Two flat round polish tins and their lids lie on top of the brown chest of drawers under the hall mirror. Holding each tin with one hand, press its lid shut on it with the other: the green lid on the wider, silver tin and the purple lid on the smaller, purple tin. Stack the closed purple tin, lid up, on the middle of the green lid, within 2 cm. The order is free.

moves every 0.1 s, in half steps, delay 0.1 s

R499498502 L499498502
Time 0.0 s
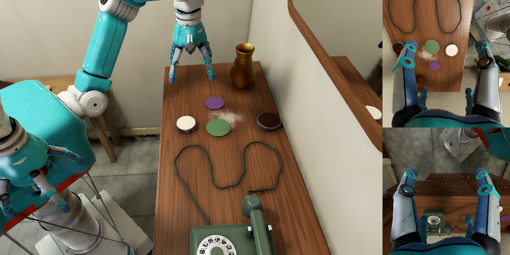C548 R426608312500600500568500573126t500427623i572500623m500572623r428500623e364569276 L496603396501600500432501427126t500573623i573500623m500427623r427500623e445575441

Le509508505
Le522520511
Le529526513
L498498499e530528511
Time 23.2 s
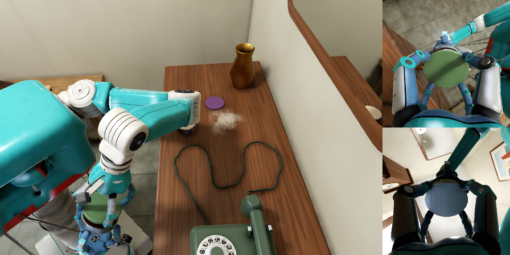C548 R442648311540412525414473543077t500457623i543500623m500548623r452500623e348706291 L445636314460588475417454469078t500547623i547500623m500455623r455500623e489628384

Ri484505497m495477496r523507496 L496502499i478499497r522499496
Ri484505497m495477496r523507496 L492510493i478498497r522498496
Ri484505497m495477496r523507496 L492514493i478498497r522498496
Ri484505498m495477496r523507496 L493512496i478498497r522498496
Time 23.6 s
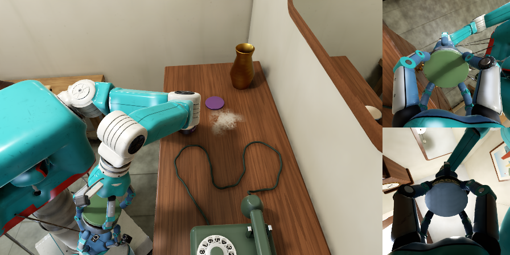C548 R442648311540412525414473543077t500457623i543500623m500548623r452500623e348706291 L444638313460588475417454469078t500547623i547500623m500455623r455500623e489628383

R499496502i484505498m495477496r523507496 L492508498i478498497r522498496
R499494502i484505498m495477496r523507496 L492508498i478498497r522498496
R501490504i484505497m495477496r523507496 L494508498i478498497r522498496
R503486505i484505497m495477496r523507496 L494510498i478498497r522498496
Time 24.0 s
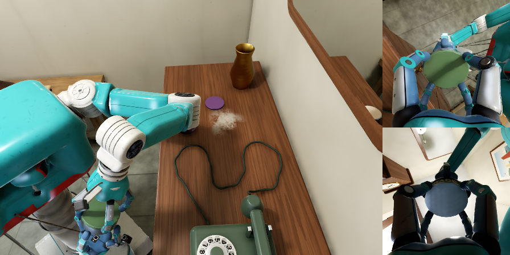C548 R441648310540412525414473543077t500457623i543500623m500548623r452500623e348706291 L443640312460588474417454469078t500547623i547500623m500455623r455500623e489630382

R505482506i484505498m495477497r523507497 L492510498i478498497r522498496
R504478508i484505498m494477497r523507497e511492491 L492512498i478498497r522498496
Rt499510499i484505498m494477497r523507497e511492491 L490512499i477498496r522498496
Ri484505498m494477497r523507497 Li477498497r522498496
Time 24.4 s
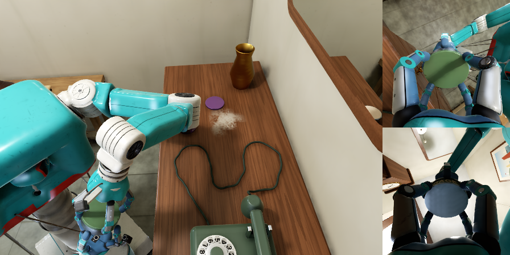C548 R442648310540412525414473543077t500458623i542500623m500548622r452500622e348706291 L443641312461588474417454469078t500547623i547500623m500455623r455500623e489630382

R502486507t500513498i479500495 L494506500i478498497r522498496
R499494504 L497500501i478498497r522498496
R497496503 L501494504i478498497r522498496
R497498503 L503490505t500486499i478498497r522498496
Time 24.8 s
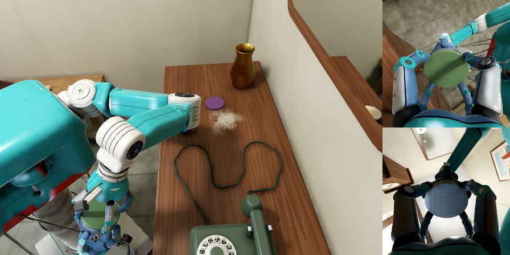C548 R442648311540412525414473543077t500458623i542500623m500548622r452500622e348706290 L443640312460588474417454469078t500547623i547500623m500455623r455500623e489630382

L503488503i477498497r522498496
Li478498497r522498496
R498500499 Li478498497r522498496
Li478498496r522498495
Rt500512498i482500496m500479498r521500498 Li478498496r522498496
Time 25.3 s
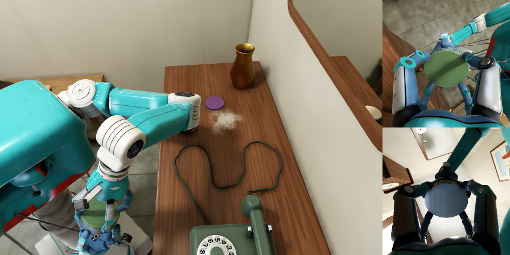C548 R442648311540412525414473543077t500458623i542500623m500548623r452500623e349706290 L444640313460588475417453469078t500547623i547500623m500455623r455500623e489629383

Rt500505500i492500499m500490500r510500500 L501494503i478498496r522498496
Rt500499500i501500500m500501500r499500500 L499496502i478498496r522498496
Rt500498500i502500500m500502500r498500500 Li478498496r522498495
Rt500497500i503500500m500503500r497500500 Li478498496r522498495
Rt500496500i503500500m500503500r497500500 L503490503i478497496r522498496
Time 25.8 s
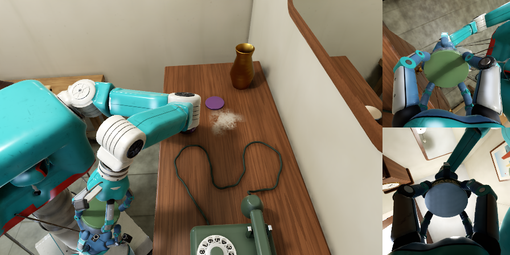C548 R442648311540412525414473543082t500456623i544500623m500551623r449500623e348706290 L444640313460588475417454469078t500547623i547500623m500455623r455500623e489629383

Rt500490500i511500500m500508500r492500500 L506482506i478497496r522497496
Rt500487500i513500500m500509500r490500500 L517472514i478497496r522497496
Rm500505500r495500500 L530466526i478497496r522497496
L550480543503498499500i478497496r522497496
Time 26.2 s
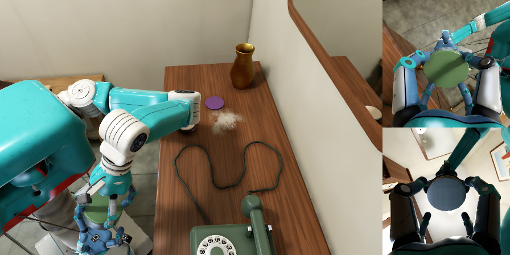C548 R441648311540412525414473543101t500444623i555500623m500558623r441500623e348706290 L446636315460588475417454469078t500547623i547500623m500455623r455500623e489628384

L567502561503496497500i478497496r522497496
L579518570506494494500i478497496r522497496
Ri501500500 L580522573506492494500i478497496r522497496e504502589
L580520573509492492500i478497496r522497496e497484597
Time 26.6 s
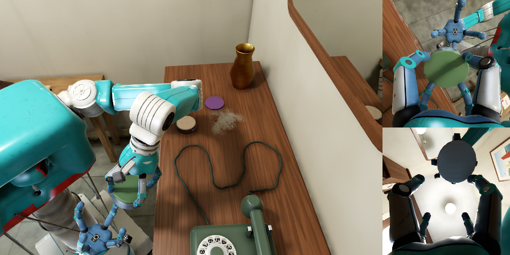C548 R442648311540412525414473543104t500441623i558500623m500559623r441500623e348706290 L461638327464590476417458464078t500547623i547500623m500455623r455500623e491628397

L581516575509492492500i478497496r522497496e491474591
L580510573507490492500i478497496r522497496
L582508574506490494500i478497496r522497496
L584504574509490492500i478497496r522497496e483486562
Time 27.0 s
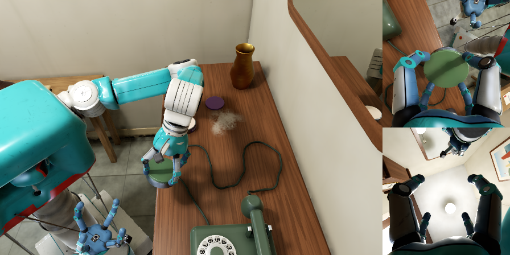C548 R442648311540412525414473543104t500441623i559500623m500559623r441500623e348706290 L479641343471593479417464457078t500547623i547500623m500455623r455500623e489625416

L582504574509492492500i478497496r522497496e477470560
L581504575509492492500i478497496r522497496
L581504575507490492500i478497496r522497496
L582504574507490492500i478497496r522497496
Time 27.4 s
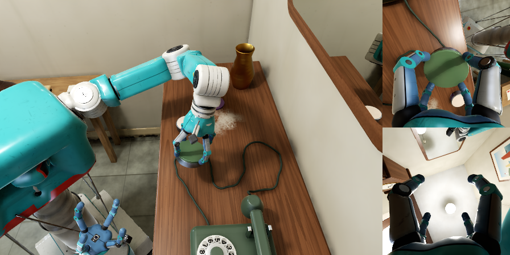C548 R442648311540412525414473543104t500441623i559500623m500559623r441500623e348707290 L497643359477596483419471449078t500547623i547500623m500455623r455500623e485620429

L582504574509490492500i478497496r522497496
L582504574509490492500i478497496r522497496
L582504574509492492500i478497496r522497496
L582504574507492492500i478497496m501521496r522497496
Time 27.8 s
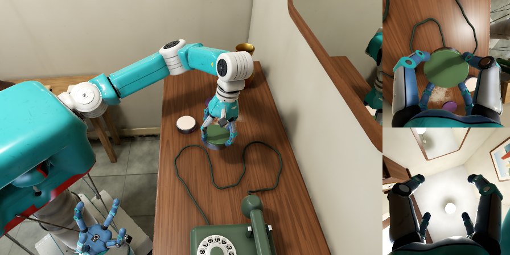C548 R442648311540412525414473543104t500441623i559500623m500559623r441500623e348707290 L515645375484598487421479442078t500547623i547500623m500455623r455500623e482619434

L582506572507490492500i478497496m501521496r522497496
L582506572507490492500i478497496m501522496r522497496
L581504571509492492500i478497496m501522496r522497496
L582504572509492492500i478497496m501522496r522497496
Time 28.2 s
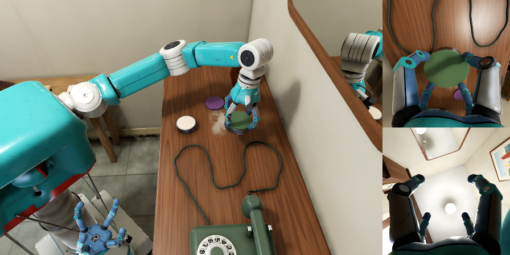C548 R442648311540412525414473543104t500441623i559500623m500559623r441500623e348707290 L533647391490599491425486436078t500547623i547500623m500455623r455500623e483619434

L585504570507490490500i478497496m501522496r522497496
L578518566507490490500i478497496m501522496r522497496
L568538559509492490500i478497496m501522496r522497496
L548556540509492492500i478497496m501522496r522497496
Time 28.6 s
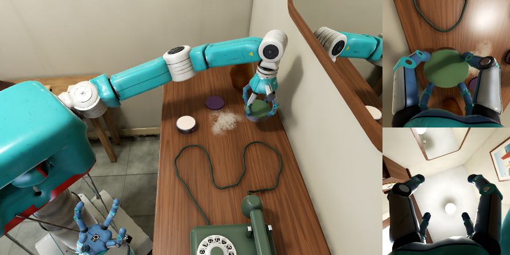C548 R442648311540412525414473543104t500441623i559500623m500559623r441500623e348707290 L551650407496600496429494430078t500547623i547500623m500455623r455500623e486620426

L524564518506492494500i478497496m501522496r522497496
L507556504504496495500i478497496m501522496r522497496
L499536502i478497496m501522496r522497496
L498520499i478497496m501522496r522497496
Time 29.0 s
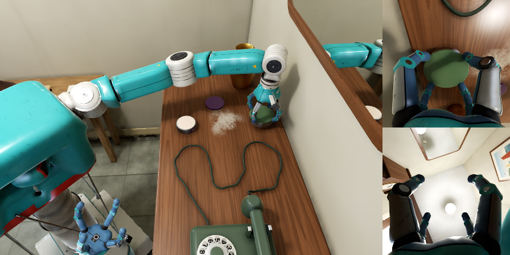C548 R442648311540412525414473543104t500441623i559500623m500559623r441500623e348707290 L556663411499600500431499427078t500547623i547500623m500455623r455500623e487624425

L498510499i478497496m501522496r522497496
L500504500i478497496m501522496r522497496
Li478497496m501522496r522497496
Li478497496m501522496r522497496
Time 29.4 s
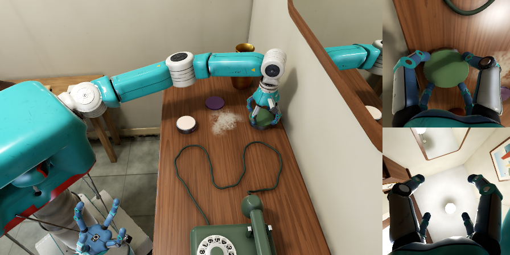C548 R441648311540412525414473543104t500441623i559500623m500559623r441500623e348707290 L556666411500600500431500427078t500547623i547500623m500455623r455500623e487626427

Li478497496m501522496r522497496
Lt500487499i480497497m501520497r520497497
Lt500494499i491499499m500509499r509499499
L497494501t500501500i501500500m500499500r499500500
Lt500502500i502500500m500498500r498500500
Lt500503500i502500500m500497500r497500500
L500490500t500504500i503500500m500497500r497500500
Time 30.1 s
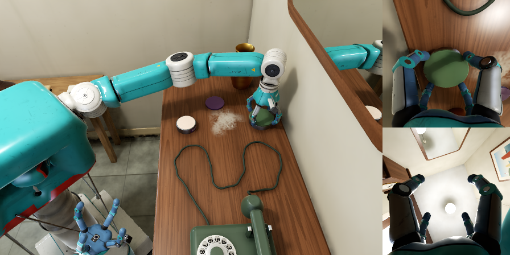C548 R442648311540412525414473543104t500441623i559500623m500559623r441500623e348707290 L556666411500600500431500427082t500549623i549500623m500453623r453500623e487626427

L498484499i504500500m500495500r495500500
L485476500t500501500i502500500
L470468501
L446472500
